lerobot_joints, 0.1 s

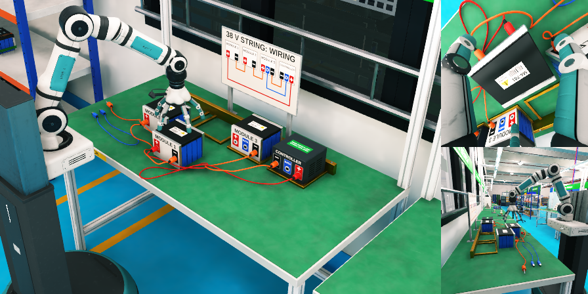R joints 21 17 109 0 54 -21, 521 -174 169, 0 0 -100, 100 1 0, 158, tips 0 -97 142, 94 -30 142, 55 79 143, -56 79 142, -94 -29 142. Torso joints 632. Base. Camera -843 -1760 1394, 60 59 -54, 71 -71 1
{"j1.pos": 20.8, "j2.pos": 16.8, "j3.pos": 109.0, "j4.pos": 0.2, "j5.pos": 53.9, "j6.pos": -21.5, "grip.pos": 100, "thumb_x.pos": 0.0, "thumb_y.pos": -97.3, "thumb_z.pos": 142.4, "index_x.pos": 93.8, "index_y.pos": -29.7, "index_z.pos": 141.9, "middle_x.pos": 55.3, "middle_y.pos": 78.7, "middle_z.pos": 143.0, "ring_x.pos": -56.1, "ring_y.pos": 78.9, "ring_z.pos": 142.3, "little_x.pos": -93.5, "little_y.pos": -29.4, "little_z.pos": 142.1, "t1.pos": 632.4, "forward.pos": 0.0, "left.pos": 0.0, "turn_left.pos": 0.0}

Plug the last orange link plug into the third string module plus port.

{"j1.pos": 20.9, "j2.pos": 16.8, "j3.pos": 109.0, "j4.pos": 0.2, "j5.pos": 53.9, "j6.pos": -21.5, "grip.pos": 100, "thumb_x.pos": 0.0, "thumb_y.pos": -98.4, "thumb_z.pos": 141.6, "index_x.pos": 94.3, "index_y.pos": -30.6, "index_z.pos": 140.9, "middle_x.pos": 58.1, "middle_y.pos": 80.1, "middle_z.pos": 141.1, "ring_x.pos": -57.8, "ring_y.pos": 80.7, "ring_z.pos": 140.7, "little_x.pos": -94.7, "little_y.pos": -30.1, "little_z.pos": 141.2, "t1.pos": 632.4, "forward.pos": -0.1, "left.pos": 0.0, "turn_left.pos": 0.0}
